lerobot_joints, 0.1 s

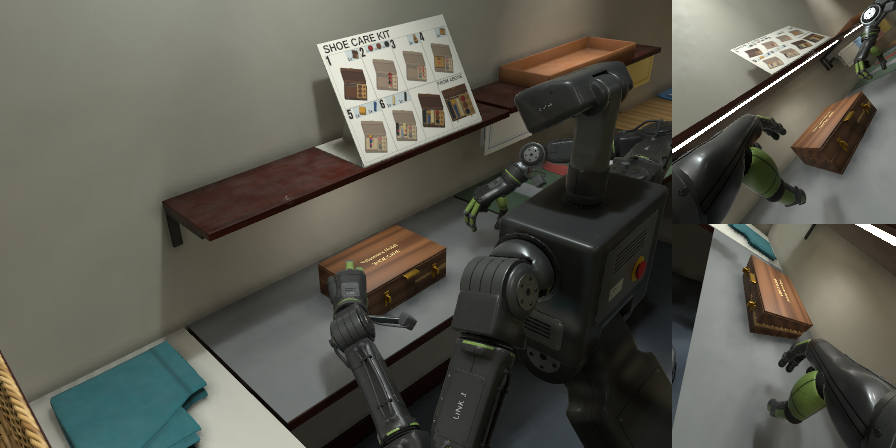R joints 88 86 -102 108 114 -41 -43, 418 -335 90, 6 8 -100, 63 77 10, 50, tips 15 14 124, 24 79 125, 7 79 125, -10 40 66, -22 38 59. L joints -18 42 16 136 81 -41 -31, 388 200 160, 52 -42 -74, -53 52 -67, 87, tips 15 4 124, 24 -98 125, 7 -98 125, -10 -40 66, -21 -39 60. Torso joints 392. Base. Camera -369 923 913, 65 -59 -48, -70 -72 -6
{"right_j1.pos": 87.6, "right_j2.pos": 85.7, "right_j3.pos": -101.9, "right_j4.pos": 108.4, "right_j5.pos": 113.7, "right_j6.pos": -41.1, "right_j7.pos": -43.0, "right_grip.pos": 52, "right_thumb_x.pos": 15.1, "right_thumb_y.pos": 14.2, "right_thumb_z.pos": 124.2, "right_index_x.pos": 24.2, "right_index_y.pos": 79.5, "right_index_z.pos": 125.4, "right_middle_x.pos": 6.6, "right_middle_y.pos": 79.3, "right_middle_z.pos": 125.0, "right_ring_x.pos": -10.1, "right_ring_y.pos": 40.2, "right_ring_z.pos": 66.1, "right_little_x.pos": -21.6, "right_little_y.pos": 38.4, "right_little_z.pos": 59.3, "left_j1.pos": -18.3, "left_j2.pos": 42.1, "left_j3.pos": 16.2, "left_j4.pos": 136.1, "left_j5.pos": 81.1, "left_j6.pos": -40.9, "left_j7.pos": -30.8, "left_grip.pos": 91, "left_thumb_x.pos": 14.7, "left_thumb_y.pos": 4.4, "left_thumb_z.pos": 124.1, "left_index_x.pos": 24.0, "left_index_y.pos": -98.1, "left_index_z.pos": 125.2, "left_middle_x.pos": 6.6, "left_middle_y.pos": -98.0, "left_middle_z.pos": 125.5, "left_ring_x.pos": -9.7, "left_ring_y.pos": -40.1, "left_ring_z.pos": 66.2, "left_little_x.pos": -21.2, "left_little_y.pos": -38.8, "left_little_z.pos": 59.6, "t1.pos": 391.9, "forward.pos": 0.0, "left.pos": 0.0, "turn_left.pos": 0.0}

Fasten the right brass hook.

{"done": true}
